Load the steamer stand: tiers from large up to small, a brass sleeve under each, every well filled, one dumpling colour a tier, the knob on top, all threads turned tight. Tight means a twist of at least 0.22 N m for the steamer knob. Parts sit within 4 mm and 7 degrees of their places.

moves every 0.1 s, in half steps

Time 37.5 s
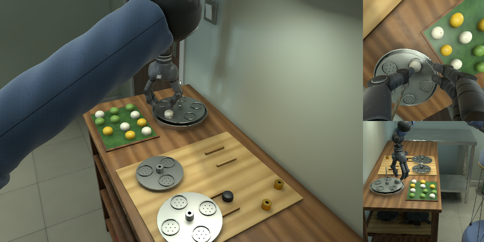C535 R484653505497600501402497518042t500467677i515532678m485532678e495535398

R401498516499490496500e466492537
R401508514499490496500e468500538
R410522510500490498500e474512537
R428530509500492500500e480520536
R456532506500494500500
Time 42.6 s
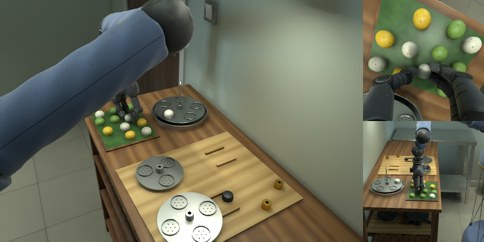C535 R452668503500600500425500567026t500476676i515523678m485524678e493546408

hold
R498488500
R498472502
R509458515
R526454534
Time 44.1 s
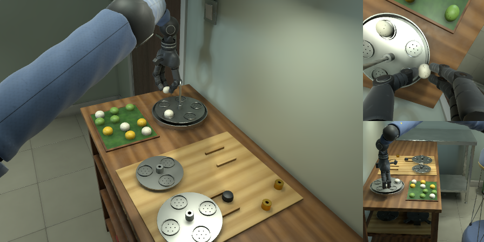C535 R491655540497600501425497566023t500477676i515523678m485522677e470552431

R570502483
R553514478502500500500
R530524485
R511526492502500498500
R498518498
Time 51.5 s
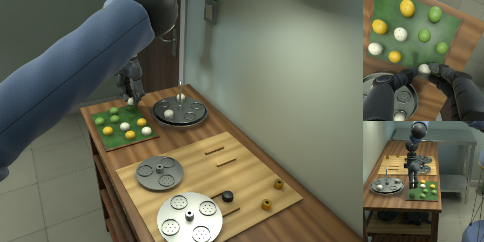C535 R457656517498600501432498573023t500476676i515522678m485522678e484539413

R596492525502516500500e510514498
R596494524502516500500
R594494524502516500500
R587498523502514498500
R564508519502512498500
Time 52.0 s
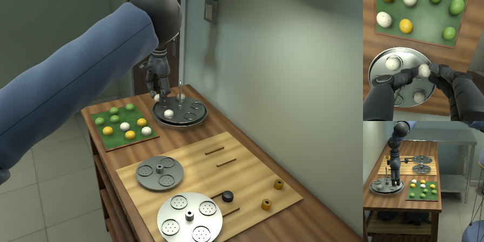C535 R483656524498600502443497582023t500477676i515521678m485522678e487543413

R539520511502508498500
R517524505
R502520502
R496508501
R496500499
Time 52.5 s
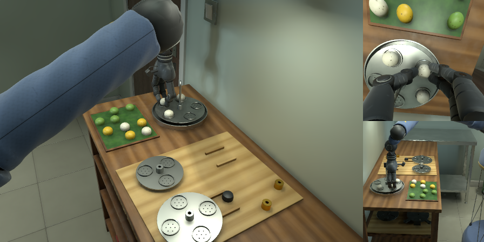C535 R487661525498600503445497584023t500477676i515521678m485522678e488548415

hold
hold
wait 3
R498502498t500503499i500497499m500497499
R498504498500498500500t500499500i500499500m500499500
R496502499500500500500t500498500i500502500m500502500
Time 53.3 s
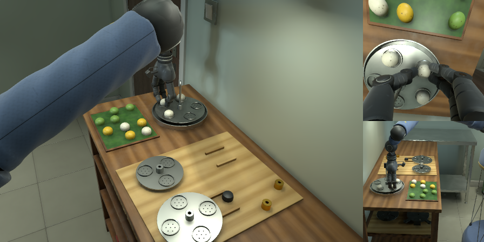C535 R487662525498600503445497583024t500475676i515522678m485522678e488548415

R496496499t500497500i500503500m500503500e495500505
R496480499t500497500i500505500m500505500
R493464495500502500500t500493500i500508500m500508500
R481460483500508500500t500493500i500508500m500507500
R466468468500516500500m500505500
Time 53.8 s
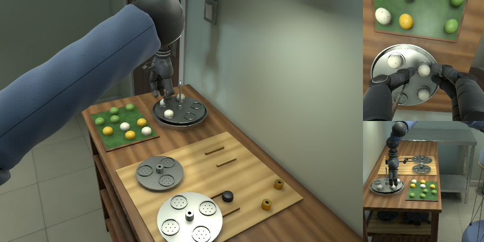C535 R484655522498600503449497586040t500468677i515530678m485531678e488544412

R448484448498526500500
R435498434498532500500e528494464
R428510429498536500500e516476467
R426514430498536500500e515482471
R426516430496536501500e522504476
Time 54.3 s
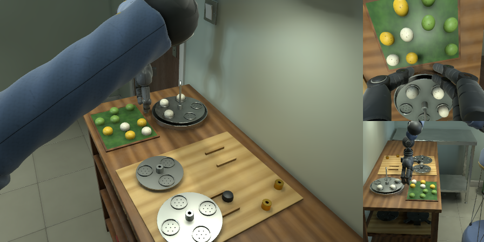C535 R466657504500600502478498597043t500466676i515532678m485532678e495539402

R428516429496536501500e525518479
R431516433498536500500e519512482
R436514438498532500500e504488487
R453508454496524501500e497482492
R468504471498514502500e500496498
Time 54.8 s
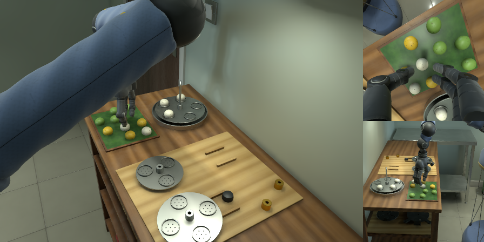C535 R451660488501600500506500600043t500466676i515532678m485532678e498537397

R484502489498506502500
R495500497
hold
hold
hold
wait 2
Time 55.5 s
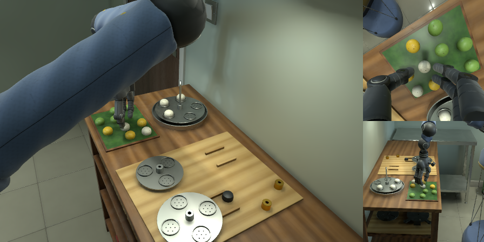C535 R450661487500600500507500600043t500466676i515532678m485532678e498537396

R496506501t500501500
R494516501t500504500i500498500m500497500
R494524501t500503500i500497500
R494524501i500499500m500498500
R496520501t500504499i500496500m500496500
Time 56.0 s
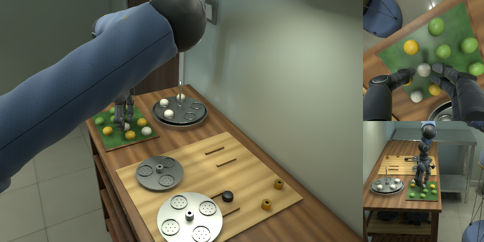C535 R450666487500600500507500600038t500469676i515530678m485530678e499541398

R496512499t500501500i500500501m500499500
R498504498t500504499i500498499m500497499
Rt500499500i500499500m500500501
R498498500i500499500m500501500
Rt500498501
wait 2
Rt500505500i500495500m500496500
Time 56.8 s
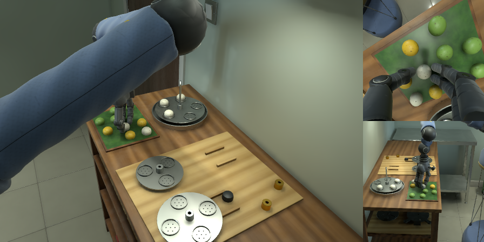C535 R449668487500600500507500600036t500470677i515528678m485529678e499542399

hold
Rt500505500i500495500m500496500
Rt500501500i500495500m500501500
Ri500495500m500501500
Rt500503499i500499500m500498500
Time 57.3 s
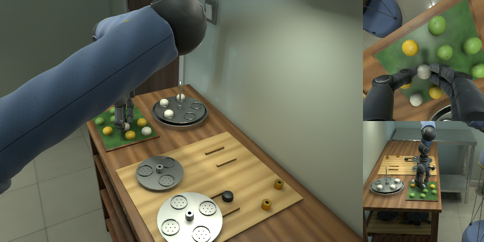C535 R449668487500600500507500600029t500473677i515523678m485527678e499542399

Rt500507498i500497499m500495499
Rt500506498i500499499m500496499
Rt500504499m500498499
Rt500504499i500497499m500497499
R498488500m500496499
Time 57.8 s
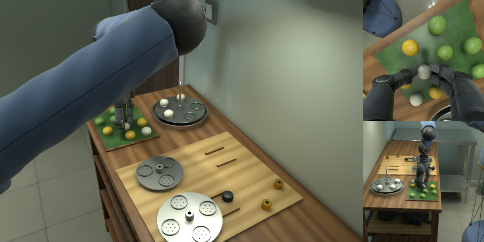C535 R449668487500600500507500600027t500475676i515523678m485526678e499542399

R500474500
R513460502500504500500t500505498i500496498e498478488
R535452504500508500500i500495498m500496499
R561456509502512500500
R582466514502514500500t500505499i500496499
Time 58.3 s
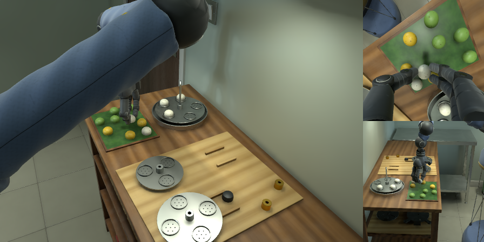C535 R457658488500600501513499599025t500476676i515522677m485525678e500537394

R594478514500516498500m500496499
R596484513500516498500e511502484
R594486516502516498500t500506498i500495499m500495499e509500484
R594484516502516498500
R594484514502514498500m500494499
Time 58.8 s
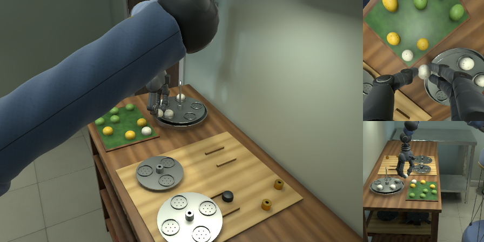C535 R484654493500600501528499596024t500477676i515522678m485524678e504537388

R596486513502514498500t500506498
R593488518502516498500e503510504
R585488523502514498500e496510513
R570490528502512498500e492514522
R546498530502510498500e491520528
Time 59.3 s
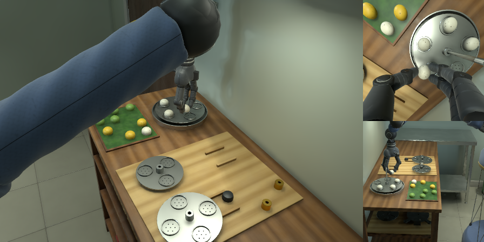C535 R509652499500600502540498592023t500477676i515521678m485523678e504539390

R525514528502508498500e493524528
R511536518502508498500e500532522
R503542508
R500532502
R498516500
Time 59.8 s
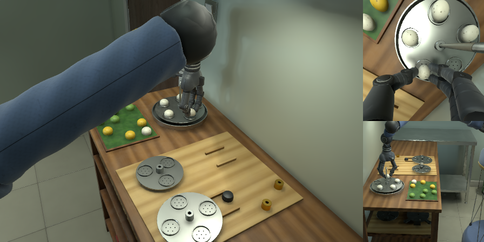C535 R514660503501600502545497589023t500477676i515521678m485523678e504545394

hold
hold
hold
hold
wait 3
R492500501t500503499i500498499m500497499
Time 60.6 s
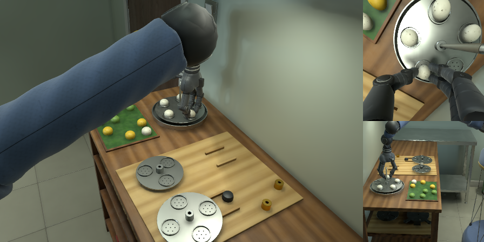C535 R514661503501600503545497589023t500477676i515521678m485523678e504546394

R490502502t500499500i500499500m500499500
Rt500498500i500502500m500502500
R496494501t500497500i500503500m500503500
R496478499t500497500i500505500m500505500
R497462496t500493500i500509500m500508500
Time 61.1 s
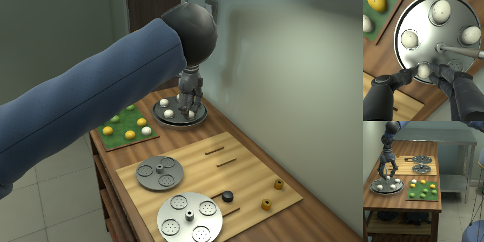C535 R512660504501600503545497589029t500474676i515524678m485526678e504546394

R503454485t500493500i500509500
R509458470
R507474458t500497500e512484467
R495494452e518492464
R465504453498500500500e518498466
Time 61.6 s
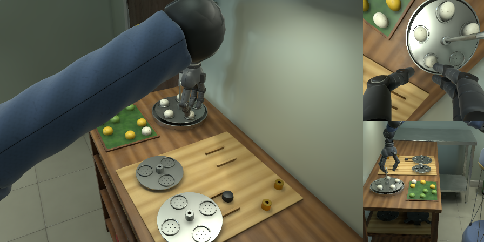C535 R514653495502600503545497589044t500466676i515532678m485533678e507540385

R434506459e514500475
R409508468e506502491
R398508474496500501500e502502498
R394508476496500503500e499504506
R394508476e497504509
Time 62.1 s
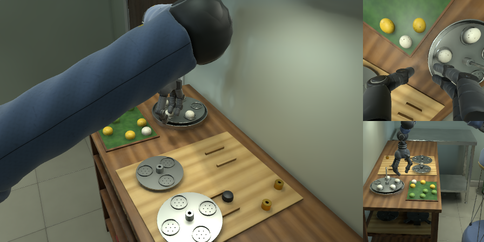C535 R491655486501600501545498589044t500466676i515532678m485533678e509539381

R400512477
R411514481498500502500
R439520487
R468520493
R489512498
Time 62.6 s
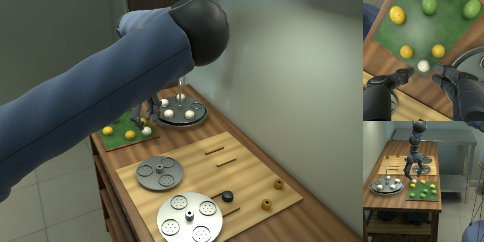C535 R472660481501600501545499589044t500466676i515532678m485533678e508541384

R496502499
R498498498498500500500
hold
hold
hold
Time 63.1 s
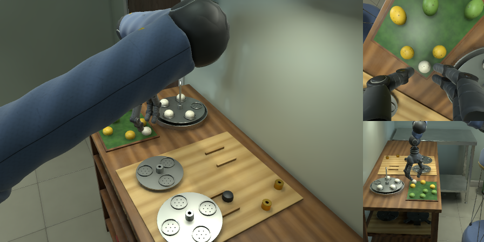C535 R471661481500600500545500589044t500466676i515532678m485533678e508541384

hold
R496506501t500504500i500496500m500495500
R494516503
R496524503t500501500i500500501m500499500e502516510
R496526503t500504499i500497500m500497499e503516508
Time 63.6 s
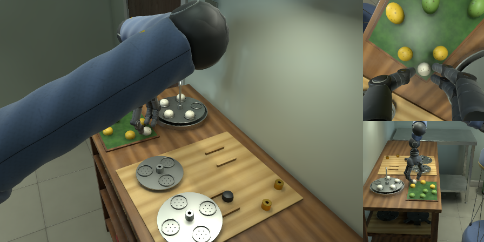C535 R471665481500600499545500589038t500469676i515530678m485529678e508543386

R496520501t500501500i500499500m500499500e503516506
R496510501t500504499i500497499m500496499e503512504
R496502501t500499501i500500501m500501500
Ri500499500m500501500
Rt500499501m500501501
R498498498
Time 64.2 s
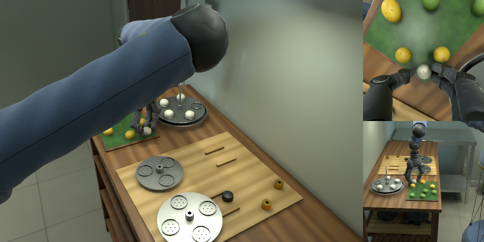C535 R471668482500600500545500589035t500470677i515528678m485528678e509545386

Rt500504500i500496500m500497500
Rt500505500i500495500m500495500
Rt500505500m500495500
Rt500502500i500495500m500499500
Ri500499500m500499500
Rt500504498i500498499m500497498
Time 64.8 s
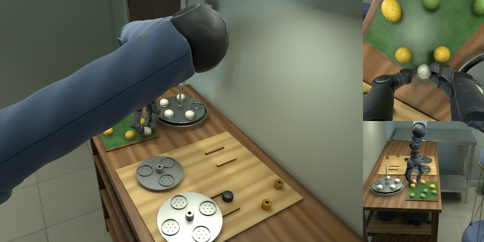C535 R471668481500600500545500589028t500474677i515524678m485526679e509545386

Rt500507497i500496498m500494498
Rt500506498i500497499m500495499
Ri500497499
hold
R498494500m500496499
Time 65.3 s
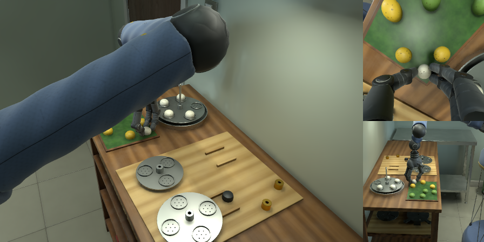C535 R471668481500600500545500589026t500476676i515523678m485525678e509545386

R498478500
R505460503
R524444512
R548440520e492472491
R575452531502500500500e493482497
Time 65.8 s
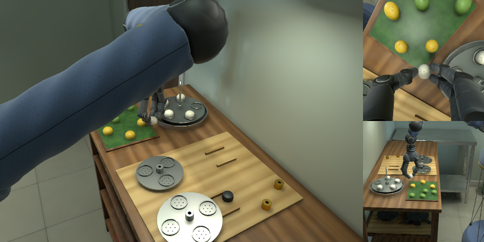C535 R479656485500600500545500589025t500476676i515523678m485524678e508540384

R590466539e495494505
R597480542e493504516
R597488544502500498500t500505499i500496499m500495498e490508524
R594492548i500495499m500494498e486514535
R591492555t500506498e479518544
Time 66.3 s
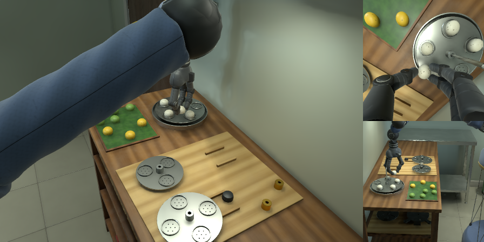C535 R506652498499600501545499589024t500476676i515522678m485524678e505539389

R581492567503500495500i500495499e469522563
R569492577e457526577
R544498586e444534593
R522506588
R508524570
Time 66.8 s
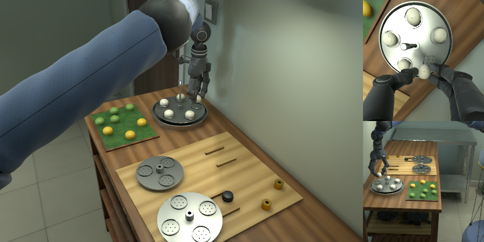C535 R520653520500600502545498589023t500477676i515522678m485523678e492546410

R501540542
R499540518504500497500
R499528504t500505499i500496499
R496512499
Rt500504499i500497499m500496499
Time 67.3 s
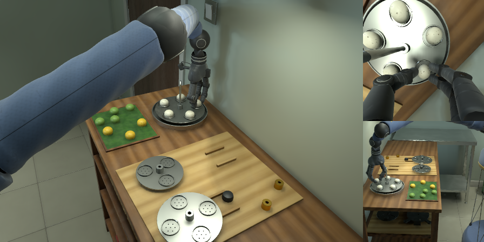C535 R521661523501600503545497589023t500477676i515522678m485523678e490553415

Rm500497499
hold
R498498498
hold
hold
hold
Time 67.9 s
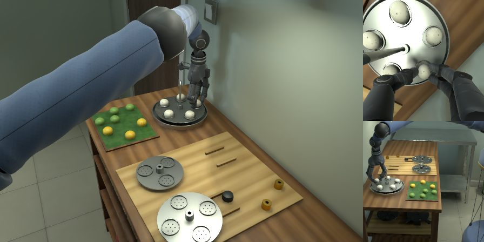C535 R521661524501600503545497589023t500477676i515522678m485523678e490553415

R495500497t500502500i500499500m500498500
R497502494t500501500i500499500m500499500
R497502496t500498500i500502500m500502500
R498496498t500497500i500503500m500503500
R498480498t500496500i500504500m500504500
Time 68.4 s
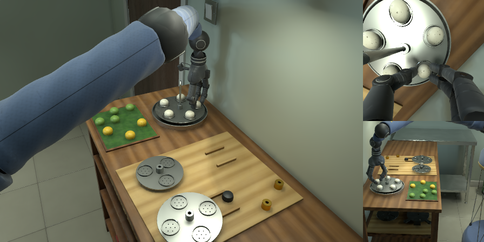C535 R521661523501600503545497589028t500474677i515524678m485525678e490554415

R499464494t500494500i500506500m500505500
R508458476500492500500i500505500e502476487
R521460458500480500500i500504500
R532470439500472500500
R538484428500466500500
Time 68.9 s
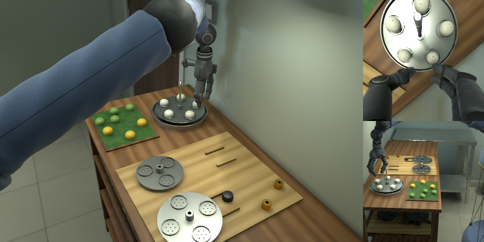C535 R526653513501600504530496595038t500469677i515530678m485530678e495545405

R541496424498464500500
R542500426498462500500e531480446
R540500426498462500500e531484444
R539498424500464500500e540502440
R541500424500464500500e540510440
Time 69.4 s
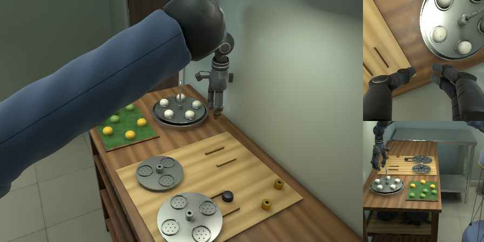C535 R538653492500600504494496600039t500469677i515530678m485530678e506540387

R541502424498464500500
R540502426498464500500e531508446
R540500426500464500500e535514443
R541500424498464500500
R541498424498464500500
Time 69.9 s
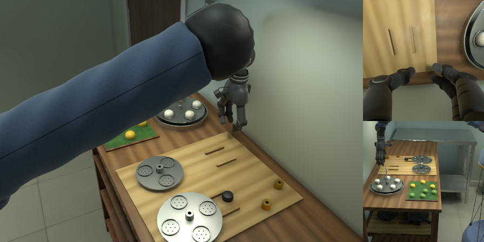C535 R551654471499600503460496592039t500469677i515530678m485530678e515539368

R540500426500462500500e523508447
R540500426500462500500e527518444
R539500424498464498500
R541500424498464498500
R540498426500464500500e516512452
